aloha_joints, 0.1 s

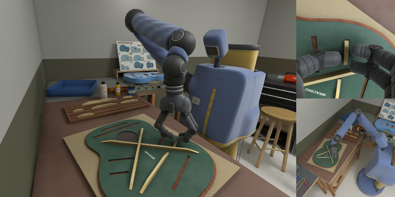R joints 133 6 -108 102 -59 41 74, 620 198 38, -5 11 -99, -48 87 12, 14, tips 0 -19 159, 15 17 160, -15 17 160. Torso joints 346. Base. Camera 1038 541 377, -60 -73 -33, -78 62 3
[2.329, 0.101, -1.893, 1.779, -1.022, 0.717, 1.291, 0.09, 0.000, -0.019, 0.159, 0.015, 0.017, 0.160, -0.015, 0.017, 0.160, 0.346, 0.000, 0.000, 0.000]

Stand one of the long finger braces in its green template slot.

[2.364, 0.158, -1.895, 1.828, -1.029, 0.734, 1.316, 0.09, 0.000, -0.019, 0.159, 0.015, 0.017, 0.160, -0.015, 0.017, 0.160, 0.345, 0.000, 0.000, 0.000]
